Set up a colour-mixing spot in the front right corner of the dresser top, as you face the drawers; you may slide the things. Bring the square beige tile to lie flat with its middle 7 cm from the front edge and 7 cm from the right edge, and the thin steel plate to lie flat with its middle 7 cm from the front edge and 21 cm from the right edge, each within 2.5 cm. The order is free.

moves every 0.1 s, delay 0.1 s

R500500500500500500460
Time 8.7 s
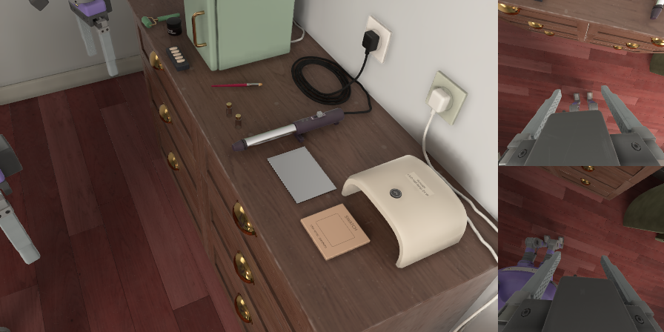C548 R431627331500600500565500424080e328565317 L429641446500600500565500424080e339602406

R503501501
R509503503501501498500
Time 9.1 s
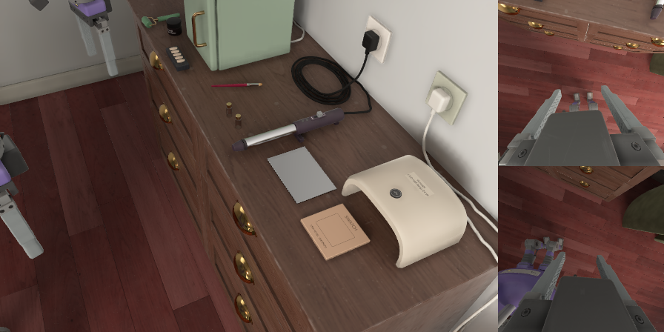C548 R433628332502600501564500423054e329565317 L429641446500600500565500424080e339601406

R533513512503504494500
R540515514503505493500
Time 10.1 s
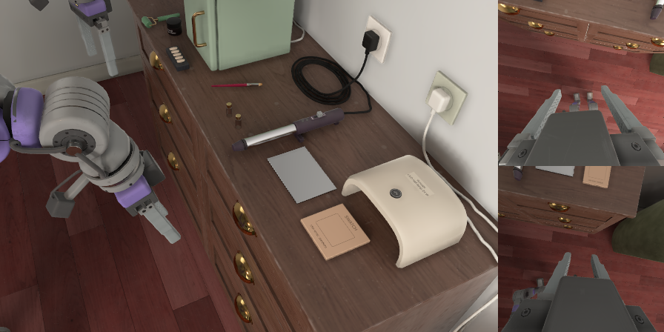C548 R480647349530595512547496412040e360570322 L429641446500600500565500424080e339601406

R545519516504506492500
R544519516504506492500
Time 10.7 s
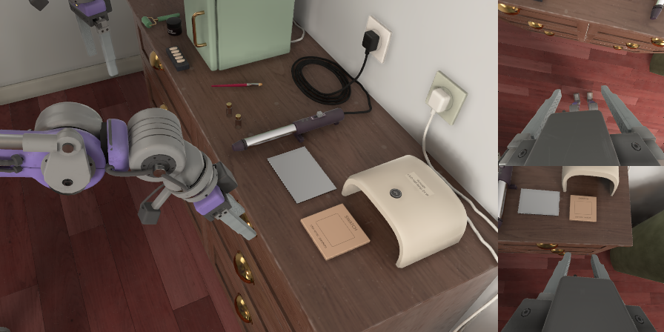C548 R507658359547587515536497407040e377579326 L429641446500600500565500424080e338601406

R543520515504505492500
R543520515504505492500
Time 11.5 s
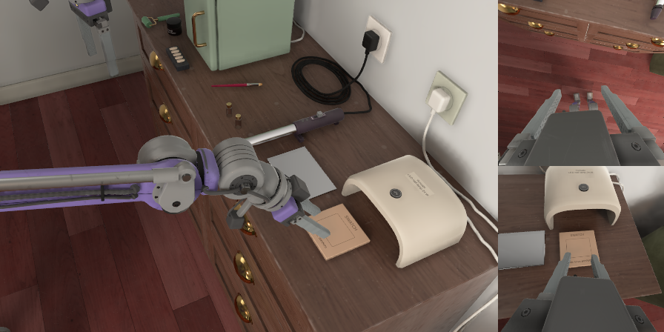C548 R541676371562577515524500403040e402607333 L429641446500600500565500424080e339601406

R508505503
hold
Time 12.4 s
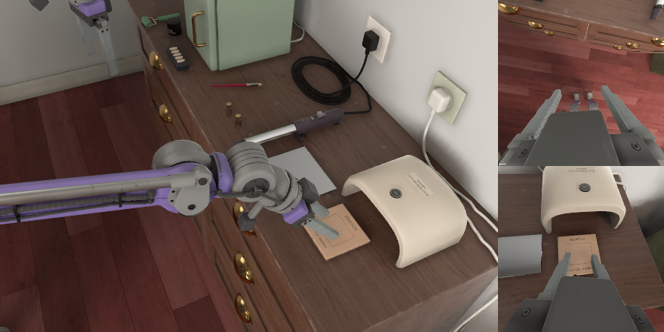C548 R544679373562577515524500403040e406615334 L429641446500600500565500424080e339602406

R502505501
R502505501
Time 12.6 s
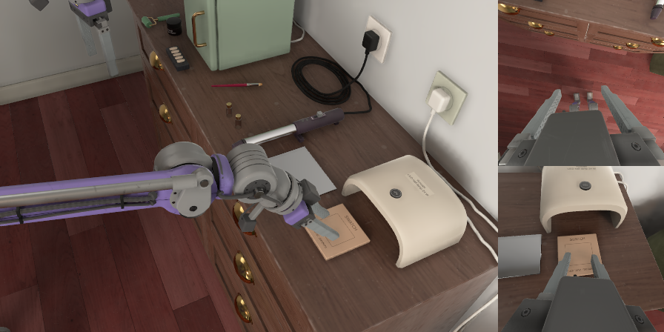C548 R545680373562577515524500403040e407617334 L429641446500600500565500424080e339601406

R502505501
R502505501
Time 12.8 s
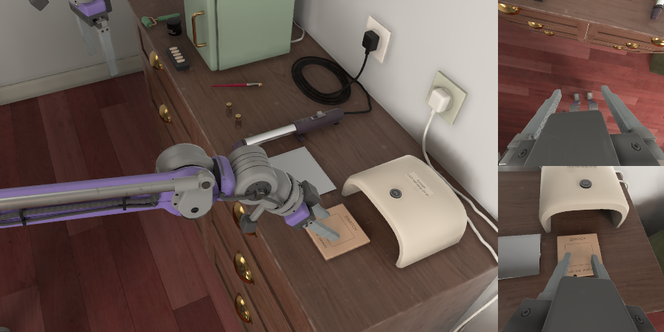C548 R545681373562577515524500403040e407618335 L429641446500600500565500424080e339601406

R502505501
R502505501
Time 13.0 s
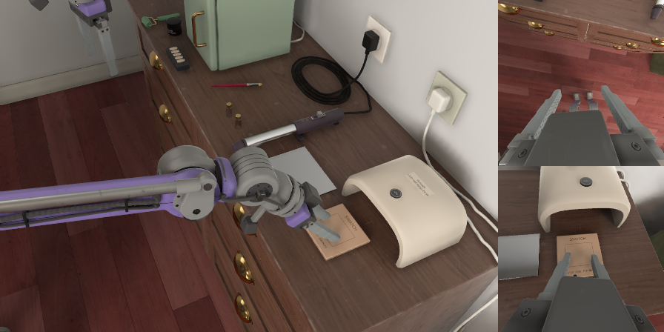C548 R546682373562577515524500403040e408620335 L429641446500600500565500424080e339602406

R502506501
R501506501
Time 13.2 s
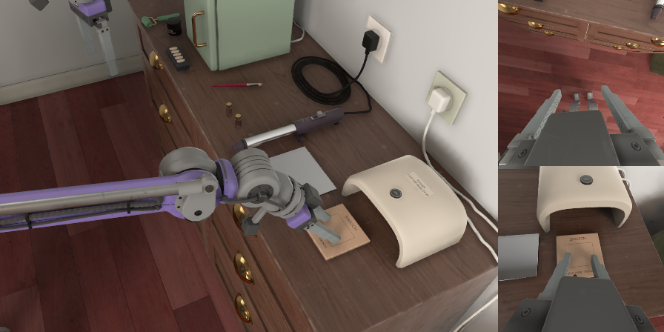C548 R546683373562577515524500403040e408620335 L429641446500600500565500424080e339602406

R501506500
R500500500
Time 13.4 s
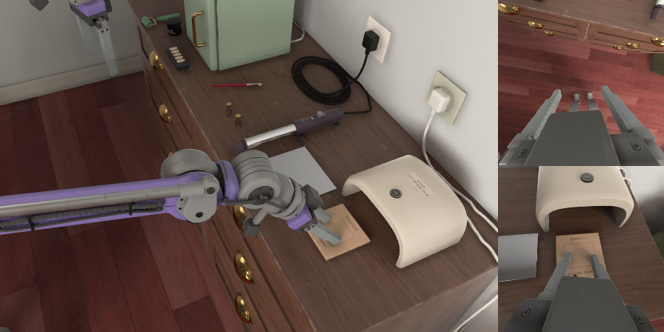C548 R546684373562577515524500403040e409621335 L429641446500600500565500424080e339601406

hold
hold
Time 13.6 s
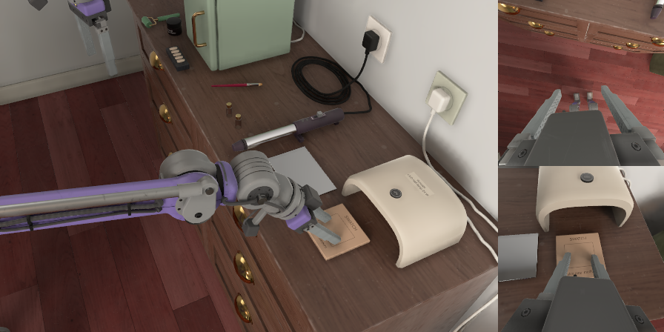C548 R546684373562577515524500403040e408621335 L429641446500600500565500424080e339601406

hold
hold
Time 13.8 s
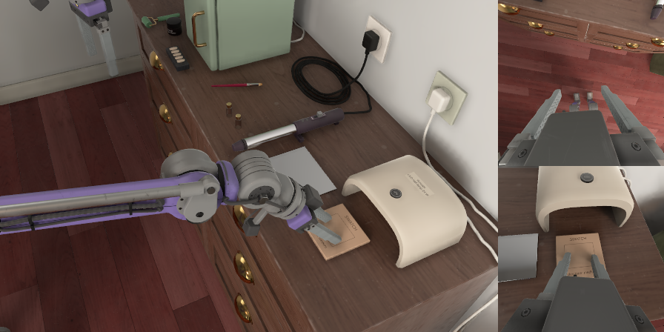C548 R546684374562577515524500403040e408621335 L429641446500600500565500424080e339602406

hold
R500502500
R500503500
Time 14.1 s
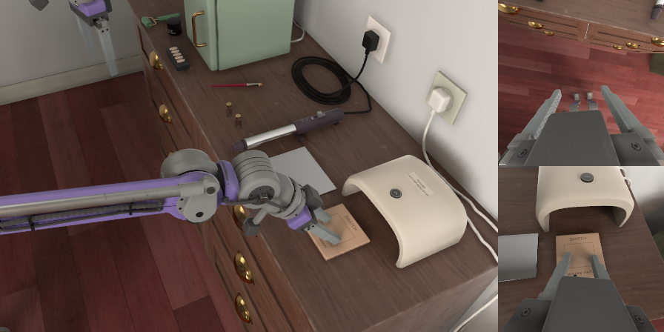C548 R546684374562577515524500403040e409621335 L429641446500600500565500424080e339602406

R500504496
R500504490500500500500
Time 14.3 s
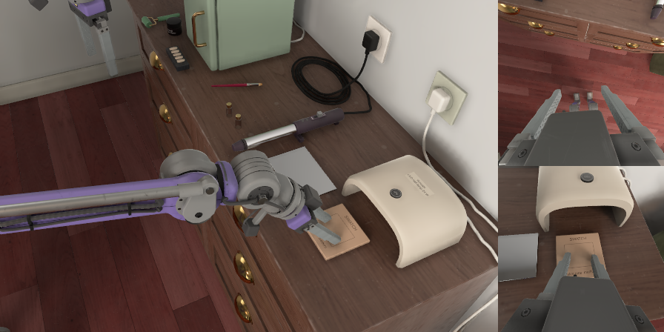C548 R546684373563576516524500403040e408621335 L429641446500600500565500424080e339601406

R500504481
R500504473
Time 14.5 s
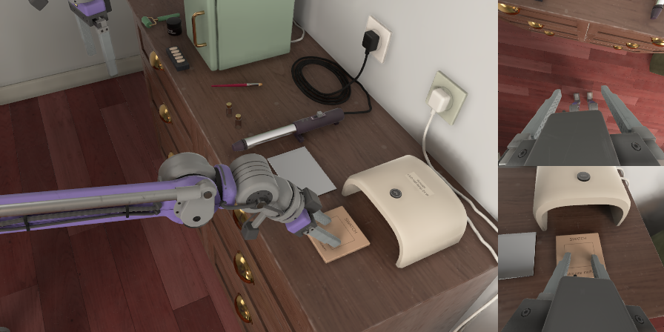C548 R546684371563576516524500403040e408619334 L429641446500600500565500424080e339601406

R500504467
R500504464
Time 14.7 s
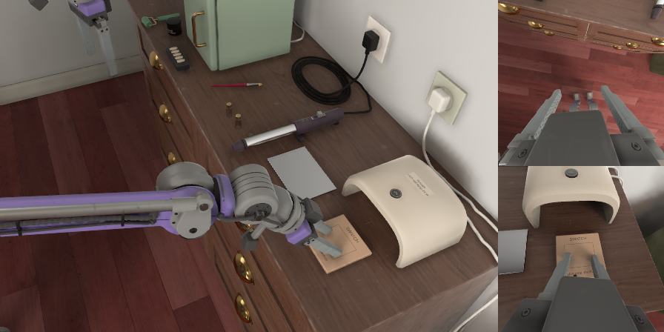C548 R546684365563576516524500403040e408616332 L429641446500600500565500424080e339601406

R499504463
R499504463
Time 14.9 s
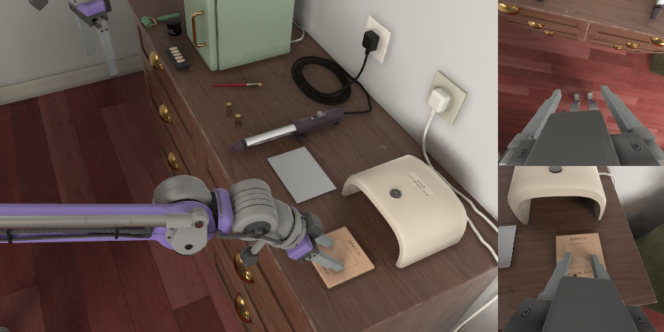C548 R546684357563576516524500403040e407614329 L429641446500600500565500424080e339601406

R499504465
R500504469
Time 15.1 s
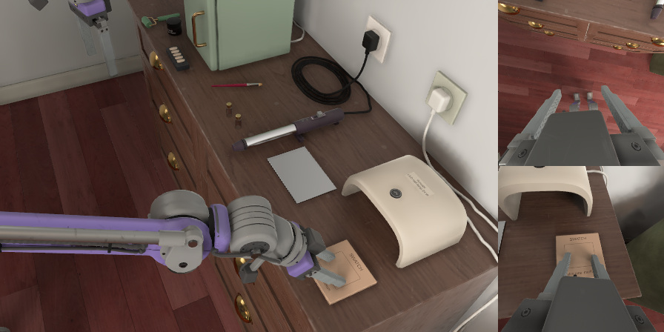C548 R545684350563576516524500403040e407611326 L429641446500600500565500424080e339602406

R500504477
R500504486
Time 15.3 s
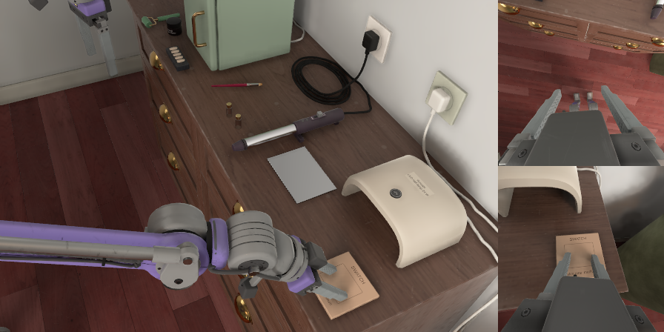C548 R545684344563576516524500403040e406610324 L429641446500600500565500424080e339602406

R501504492
hold
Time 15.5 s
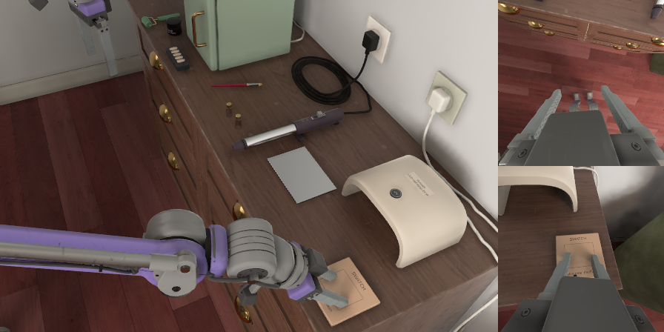C548 R545684342563576516524500403040e406609323 L429641446500600500565500424080e339602406

hold
hold
R501498499
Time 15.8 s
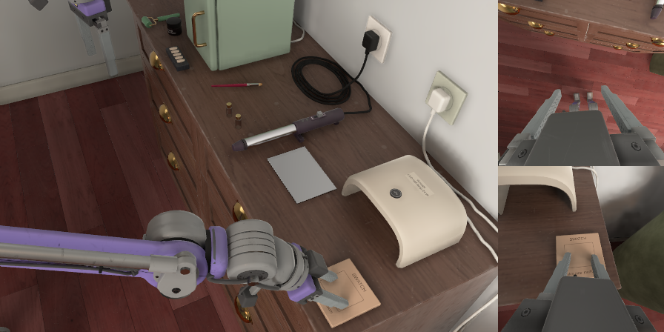C548 R545684341563576516524500403040e406609322 L429641446500600500565500424080e339602406

R500492501
R498489510
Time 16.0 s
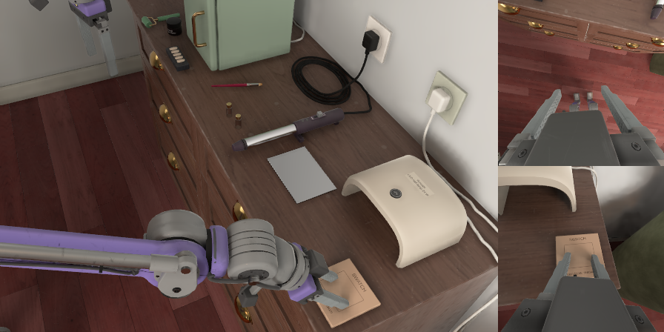C548 R545683341563576516524500403040e406609322 L429641446500600500565500424080e339602406

R496489523500498500500
R494491536500497499500
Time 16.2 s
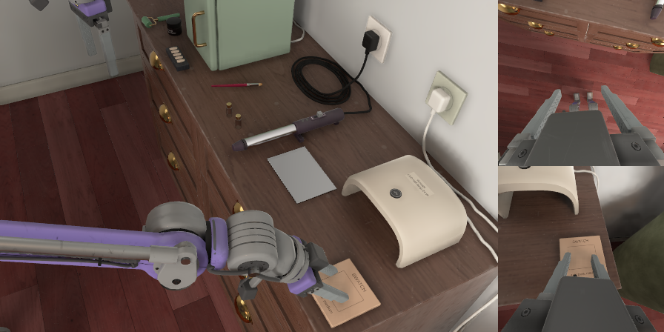C548 R544680346562577516525500403040e405608324 L429641446500600500565500424080e339602406

R493495544500497499500
R492497548500497499500
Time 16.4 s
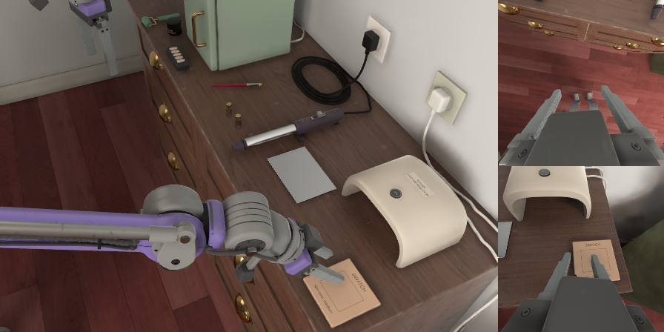C548 R543679353562576517527500404040e404607325 L429641446500600500565500424080e339602407

R491498548501496499500
R491499548501496499500
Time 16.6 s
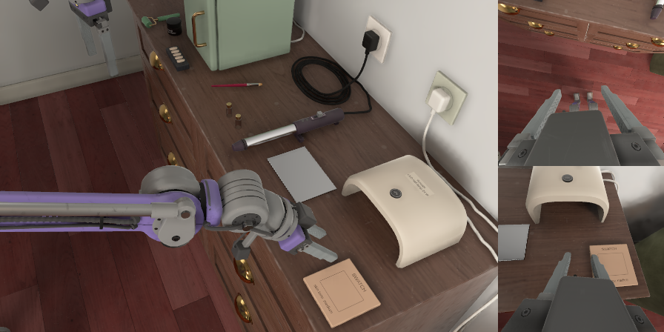C548 R541678364562576519529500404040e403607329 L429641446500600500565500424080e339602406

R491500549500497499500
R492502549500497499500
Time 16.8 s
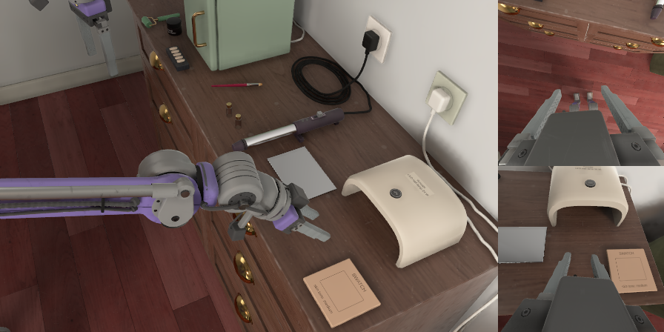C548 R539678374562575521532500405040e403607333 L429641446500600500565500424080e339602406

R492503549501496499500
R491503548501496499500
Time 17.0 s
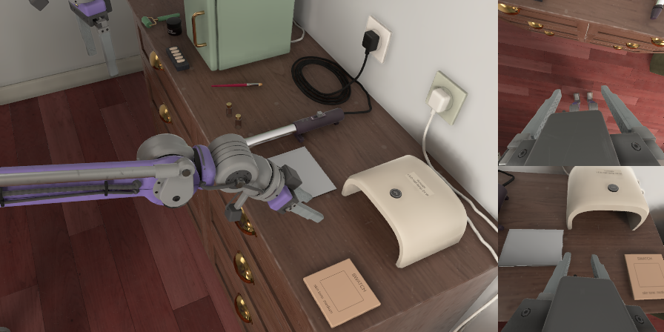C548 R537679388562575523535500406040e402610338 L429641446500600500565500424080e339602406

R491504547500496499500
R492505545500497499500
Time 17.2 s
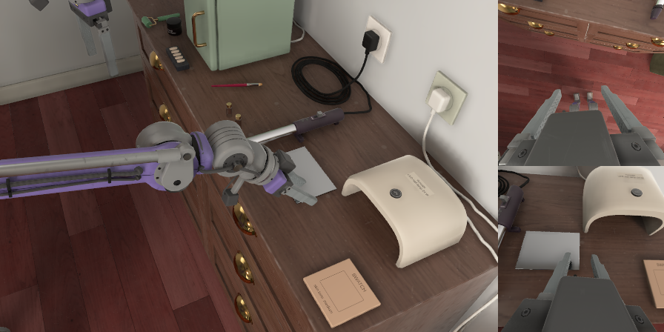C548 R535680398562574525538500407040e402613342 L429641446500600500565500424080e339602406

R493506540501497499500
R495506529
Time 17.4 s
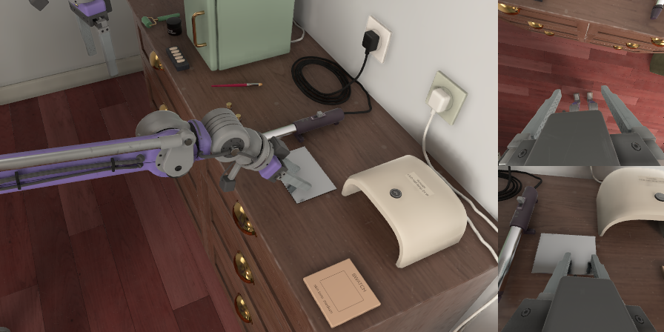C548 R533681405562574526539500408040e402614344 L429641446500600500565500424080e339602406

R497505517500499499500
R499502508
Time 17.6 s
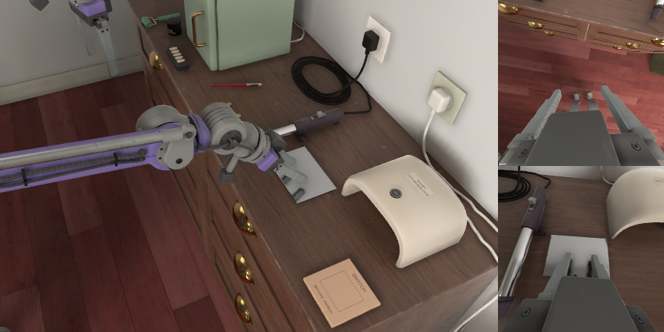C548 R532682410562573527540500408040e402617347 L429641446500600500565500424080e339601406

R500501502
hold
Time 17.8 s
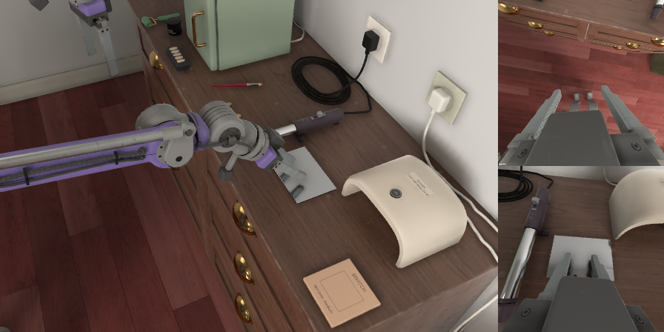C548 R532682412563573527540500408040e402618348 L429641446500600500565500424080e339602406

hold
R500503500
R500506500
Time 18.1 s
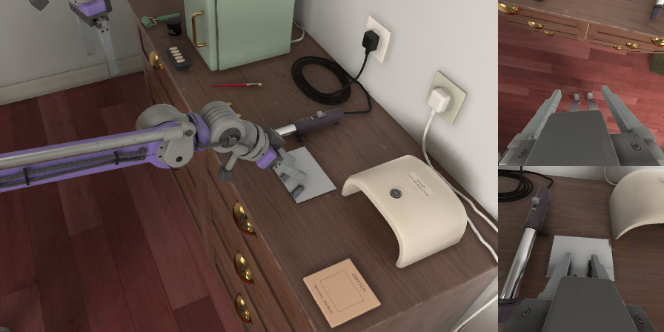C548 R532682412563573527540500409040e402618348 L429641446500600500565500424080e339602406

R500508500
R499508499
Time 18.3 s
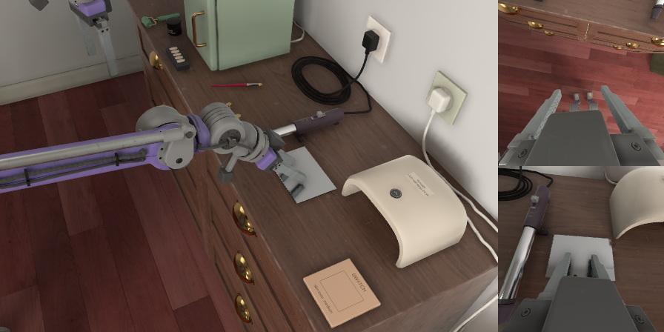C548 R532684412563573527540500409040e402619348 L429641446500600500565500424080e339602406

R498505496
R496504492
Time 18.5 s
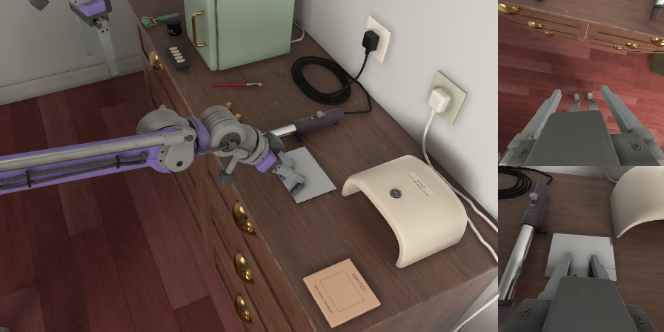C548 R532685411563573528540500409040e402618347 L429641446500600500565500424080e339601406

R495504484
R493504476
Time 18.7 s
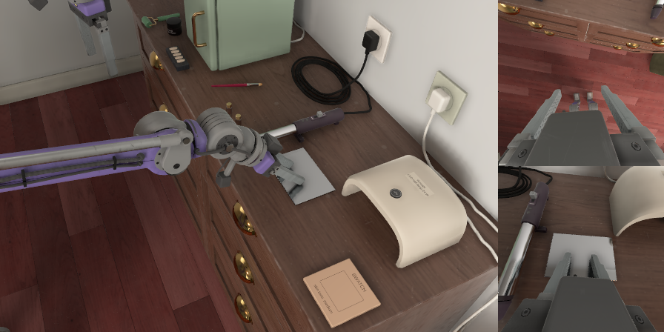C548 R531685410563572528540500409040e401616347 L429641446500600500565500424080e339601406

R494504469
R496504465
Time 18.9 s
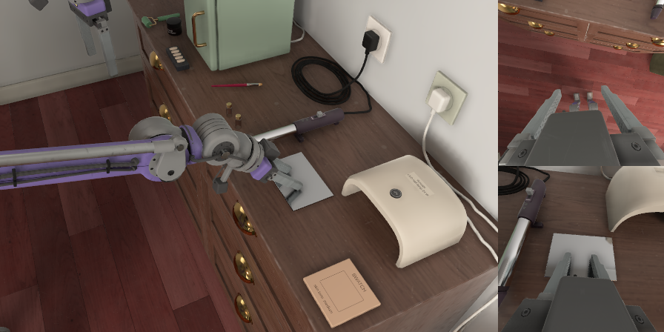C548 R530685405563572528540500409040e400611345 L429641446500600500565500424080e339601406

R500504463
R502504463
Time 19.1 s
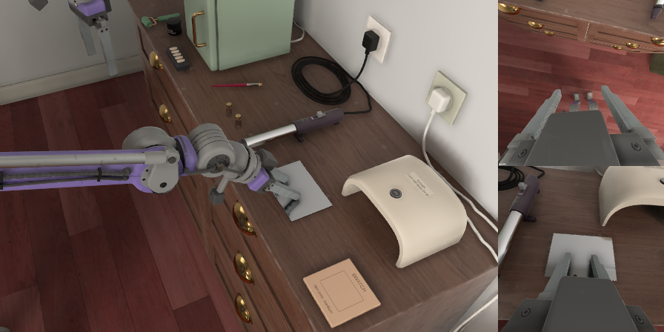C548 R529685398563572528540500409040e399607342 L429641446500600500565500424080e339602406

R502504462
R502504463
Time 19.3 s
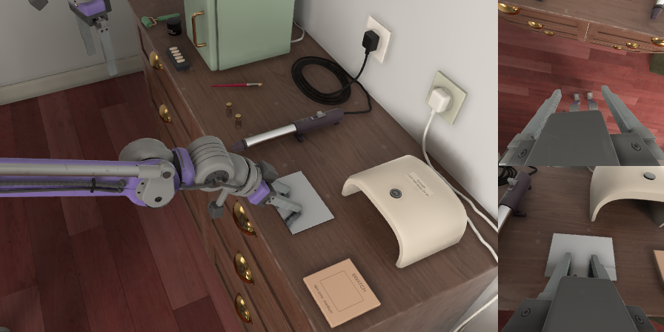C548 R529685391563572528541500409040e398604339 L429641446500600500565500424080e339602406

R503504466
R503504470
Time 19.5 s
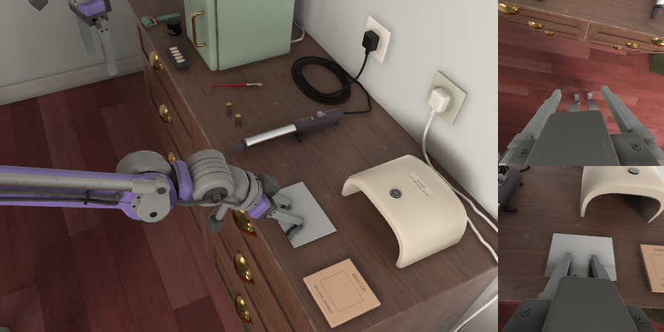C548 R529685383563572528541500409040e398602336 L429641446500600500565500424080e339602406

R502504478
R501503485
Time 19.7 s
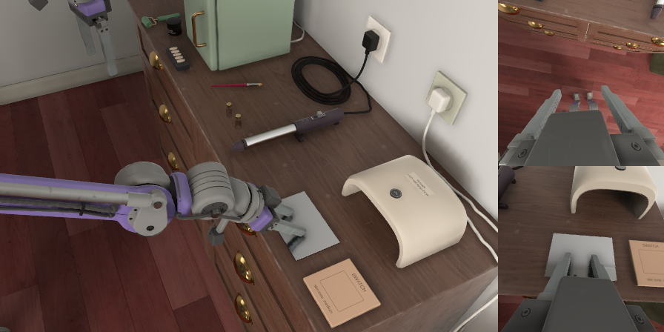C548 R530685377563572528541500409040e398601334 L429641446500600500565500424080e339602406

R501497492
R502492496
